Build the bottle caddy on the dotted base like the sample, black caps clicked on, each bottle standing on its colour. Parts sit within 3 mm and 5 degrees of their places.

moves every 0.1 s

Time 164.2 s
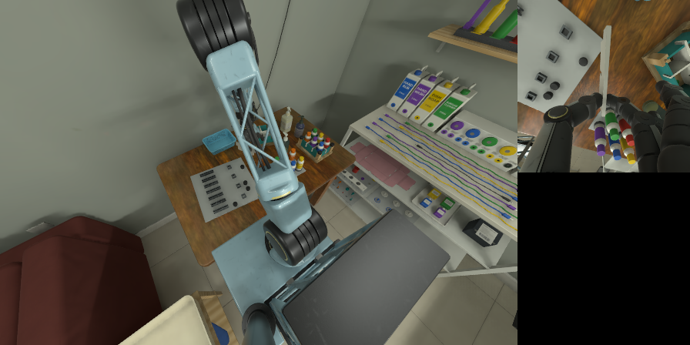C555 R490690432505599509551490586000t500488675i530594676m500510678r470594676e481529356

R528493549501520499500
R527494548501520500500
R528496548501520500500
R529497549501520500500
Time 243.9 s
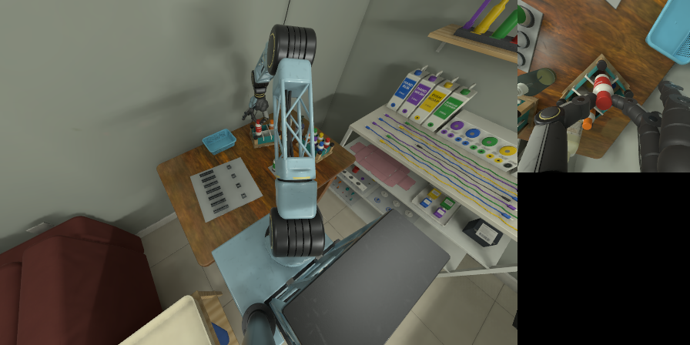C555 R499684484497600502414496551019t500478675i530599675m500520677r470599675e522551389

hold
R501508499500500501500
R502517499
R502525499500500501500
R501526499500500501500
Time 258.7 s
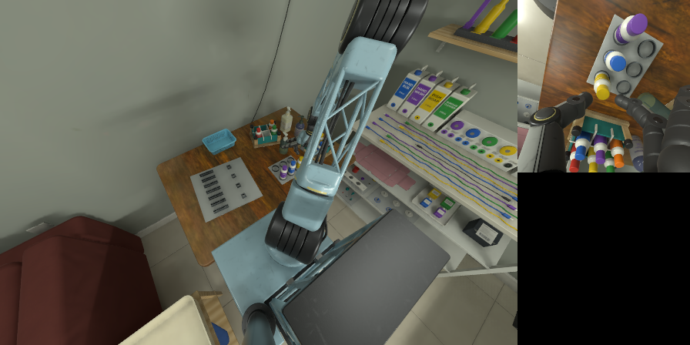C555 R566696422496600502418496557037t500469676i530622659m500529678r470623659e559528361

R501506501
R501513501
R501518501
R500517500
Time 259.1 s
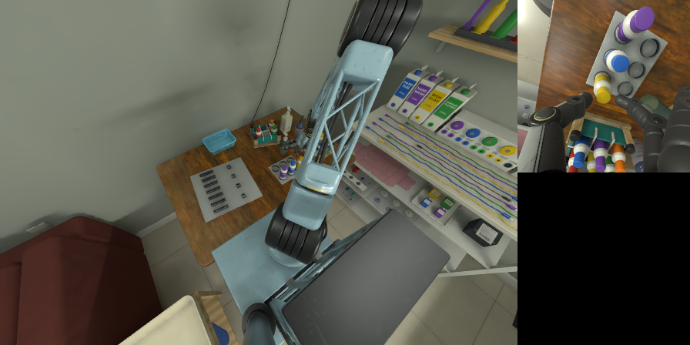C555 R566701422496600502418496557037t500469676i530622659m500529678r470623659e560531364

R500514499
R500509499
R500505500
hold
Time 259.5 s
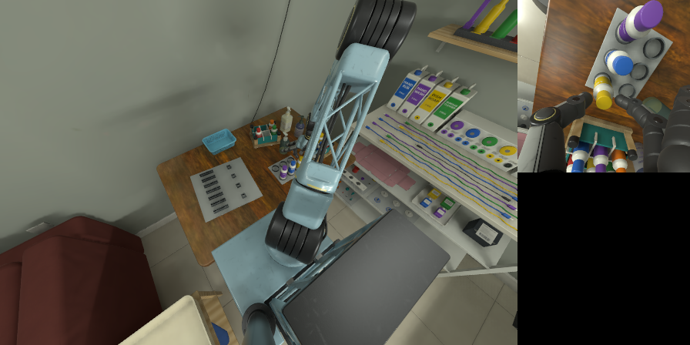C555 R566705422496600502418496557037t500469676i530622659m500529678r470623659e561533367

hold
Rt500502500i500502498m500498500r500502498
Rt500505500m500495500
Rt500505500m500495500
Rt500505500i500503497m500495500
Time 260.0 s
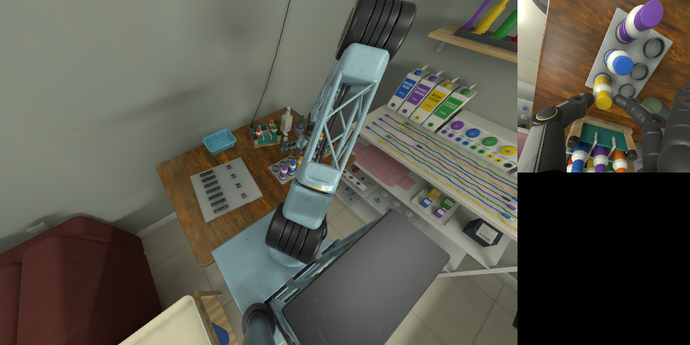C555 R566705422496600502418496557030t500472676i530621660m500526678r470622659e561533367

Rt500505500m500495500
Rt500504499i500503497m500494498
Rt500515494i500501499m500476490r500499500
Rt500528487i500498502m500459478r500497503
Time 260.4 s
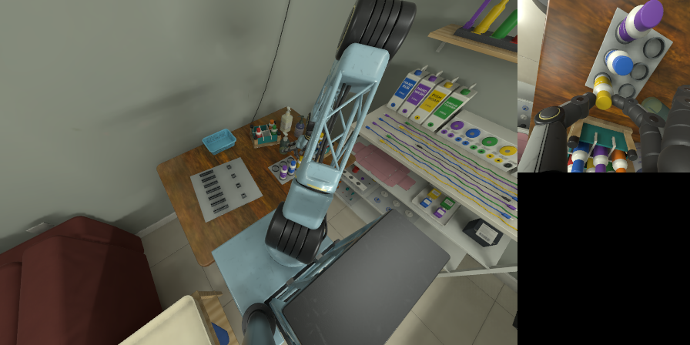C555 R566705422496600502418496557022t500476675i530620661m500521677r470621660e561533367

Rt500533483i500494505m500453472r500494505
Rt500532484i500493506m500455473r500493505
Rt500531485i500492506r500493505
Ri500494504m500455474r500494504
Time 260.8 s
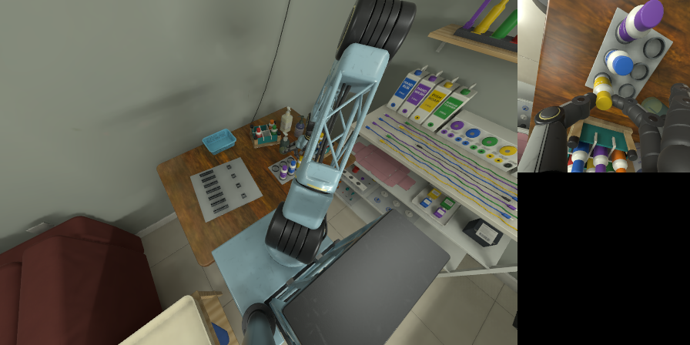C555 R566705422496600502418496557019t500478675i530613667m500520677r470612667e561533367

Ri500495503r500493504
Ri500496503r500493504
R500494500i500495503r500493504
R500486500t500530486r500493504
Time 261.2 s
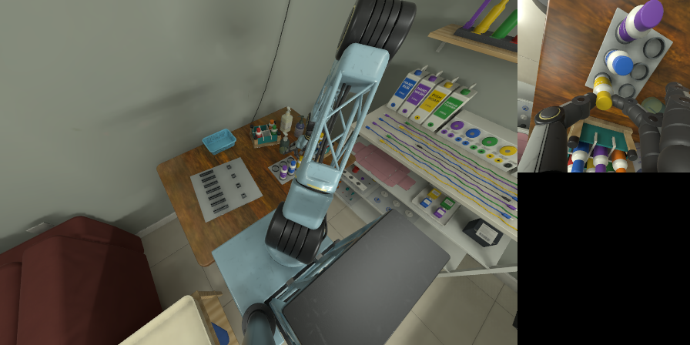C555 R566704422496600502418496557019t500478675i530607671m500520677r470604672e561533366

R498473501i500499500r500494503
R495461502i500498501r500495502
R488453505i500497502r500496501
R479451509500499500500i500496502r500496501
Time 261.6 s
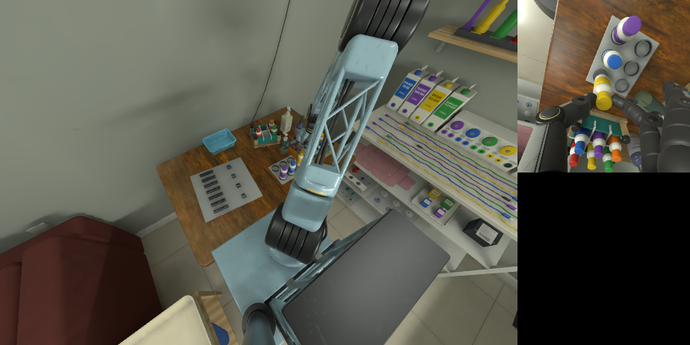C555 R564691423497600503418496557019t500478675i530603673m500520677r470597675e557525358

R470456516
R464463522499499500500
R461472527499499500500i500498501m500456475
R459478531
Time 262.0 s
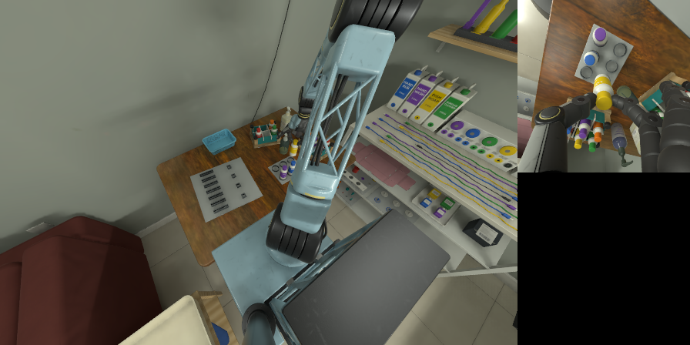C555 R551675431497600502417496556019t500478675i530600674m500520677r470594676e548519353

R459485535500499500500
R459490538500498500500
R461496541
R463500543
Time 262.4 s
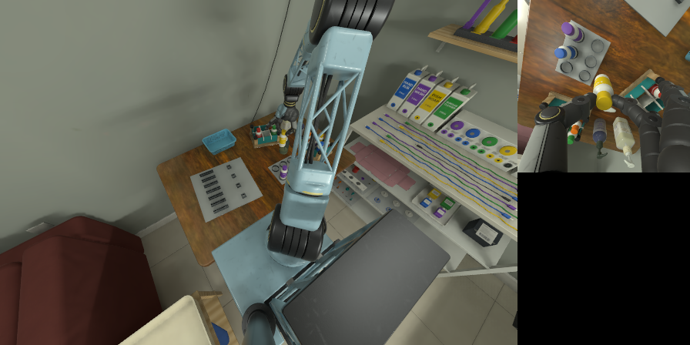C555 R535671445497600502416497555019t500478675i530599675m500520677r470594676e540522360

R466503545500499500500
R469506547501498500500
R472509548
R475512548501499501500
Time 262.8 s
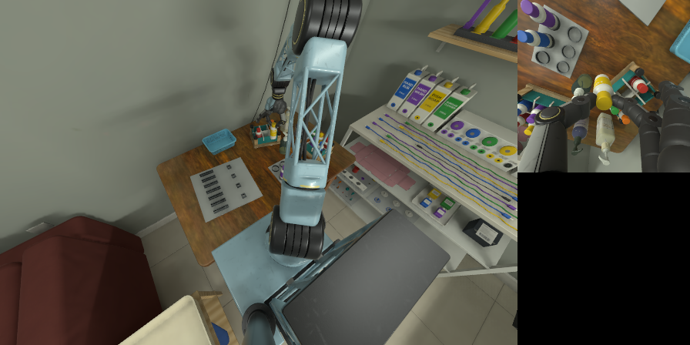C555 R522673464497600501415497553019t500478675i530599675m500520677r470594676e535532373

R480514547501499501500
R485516543501499500500
R489516536501499500500
R492516528501499500500
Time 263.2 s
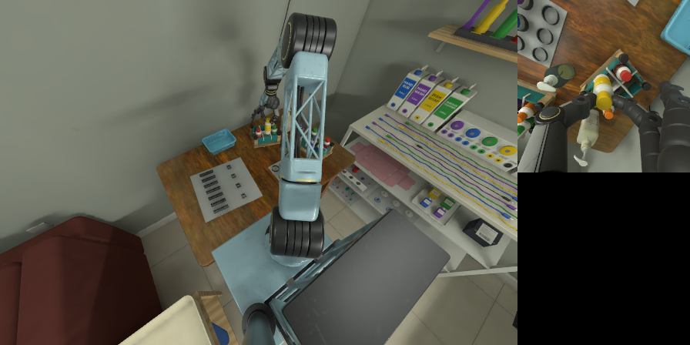C555 R514679481497600501415497552019t500478675i530599675m500520677r470594676e531546385

R496515519
R498512511
R499507505
R500503501
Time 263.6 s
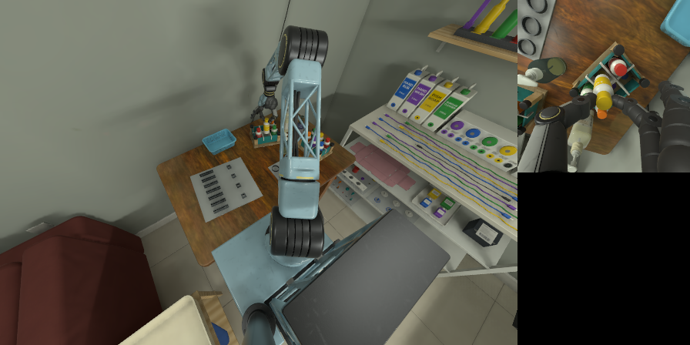C555 R513684487497600501414496552019t500478675i530599675m500520677r470594676e530552390

hold
hold
hold
hold
R501508500500500501500
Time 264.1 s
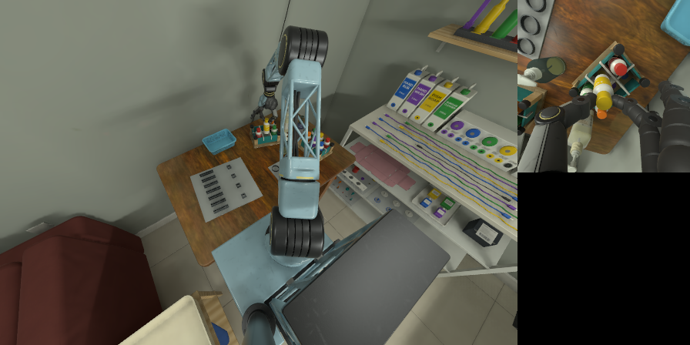C555 R513684487497600502414496552019t500478675i530599675m500520677r470594676e530552390

R502517499
R502525499499500501500
R500527500
R500528500
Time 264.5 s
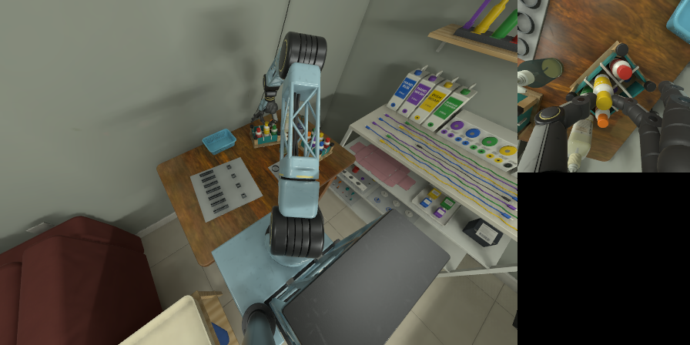C555 R514693487495600501414496552019t500478675i530599675m500520677r470594676e531557393

R500526500
R500521499
R500514500
R500507499
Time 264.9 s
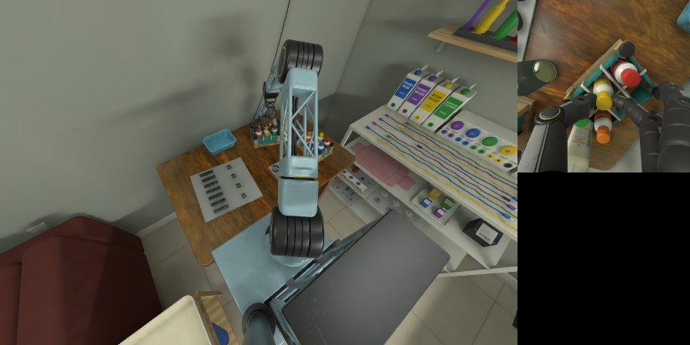C555 R514702487495600501414496552019t500478675i530599675m500520677r470594676e531562396

R500502500
hold
hold
R500500500
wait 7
Rt500521491i500499500m500467484
Rt500506498m500490497
Rt500499500i500501500m500500501
Ri500501500m500501500
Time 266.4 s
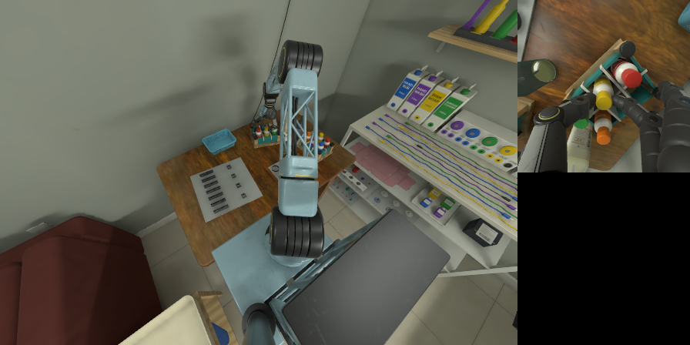C555 R514702487495600501414495552023t500476675i530599675m500523678r470594676e531562396

hold
Rt500500499m500500499
Rt500497500i500501499m500502500r500502499
Rt500496500m500503500
hold
Ri500509495r500510495
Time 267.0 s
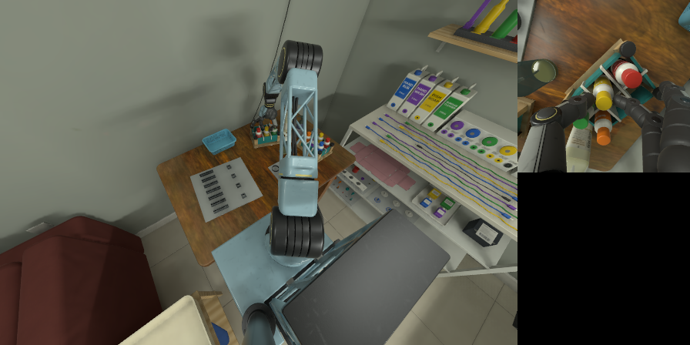C555 R514702487495600501414495552030t500472675i530600674m500526677r470596675e531562396

R500497500i500516490m500501500r500515492
R500490500t500499501i500516489r500521488
R500482499t500496501i500515489m500503501r500517489
R502478494i500511492r500512491
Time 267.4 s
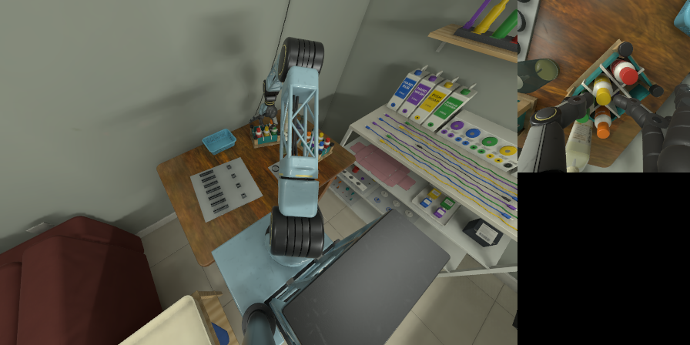C555 R514697487495600501414495552034t500470676i530619661m500528678r470619662e531560395

R504478486r500506495
R509480472500501500500i500503498
R513483459m500501500r500504496
R516487449500502500500
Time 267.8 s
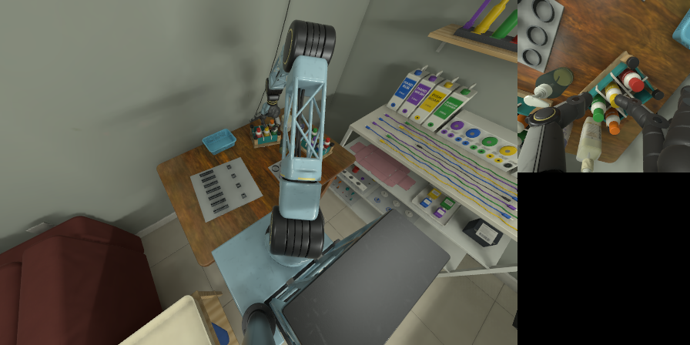C555 R518690474495600502415495552037t500469676i530624658m500529678r470624658e533548387

R516491446
R516494444i500501499
R517496444499501500500
R517498444
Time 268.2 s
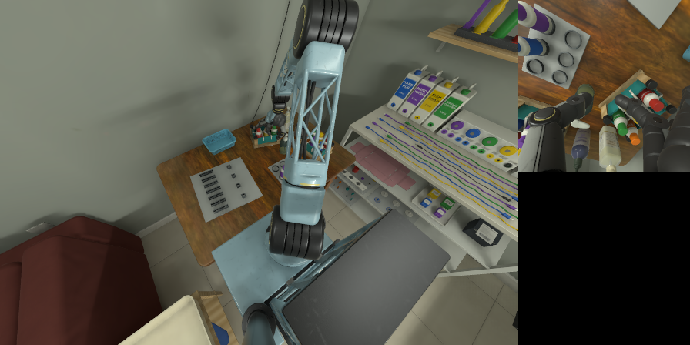C555 R524688452495600503416495554038t500469676i530625657m500529678r470625657e537534375

R517500444499502499500
R517501444
R517502444
R517504445499501500500
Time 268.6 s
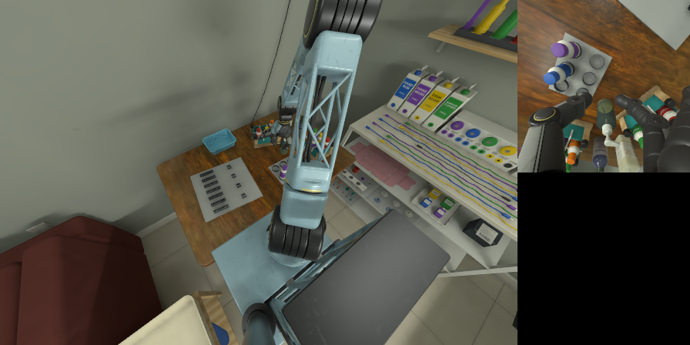C555 R531689430496600503417495555038t500469676i530625657m500529678r470625657e539525364

R516506447499502500500
R515508451
R513509456
R511511465500501500500
